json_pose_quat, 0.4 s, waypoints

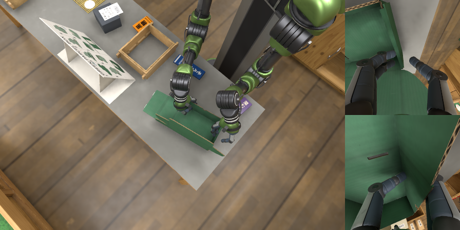R 399 167 20, -40 22 -89, -86 -42 29, 0, tips 0 1 141, 12 12 145, -12 16 147. L 385 373 107, 27 13 -95, -18 98 8, 29, tips 0 24 146, 12 -22 146, -12 -23 147. Base. Camera 727 406 1167, -19 -22 -96, -84 53 5
{"right": {"position": [0.399, 0.167, 0.020], "rotation": [0.022, 0.809, -0.539, -0.235], "gripper": 0.000, "thumb": [0.000, 0.001, 0.141], "index": [0.012, 0.012, 0.145], "middle": [-0.012, 0.016, 0.147]}, "left": {"position": [0.385, 0.373, 0.107], "rotation": [0.141, -0.085, 0.985, 0.054], "gripper": 0.029, "thumb": [0.000, 0.024, 0.146], "index": [0.012, -0.022, 0.146], "middle": [-0.012, -0.023, 0.147]}, "base": [0.000, 0.000, 0.000]}

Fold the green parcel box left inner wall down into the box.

{"right": {"rotation": [0.023, 0.809, -0.538, -0.236], "thumb": [0.000, 0.011, 0.135], "index": [0.012, -0.007, 0.135], "middle": [-0.012, 0.002, 0.142]}, "left": {"position": [0.384, 0.375, 0.091], "rotation": [0.005, 0.026, 1.000, 0.003], "index": [0.012, -0.023, 0.147]}}
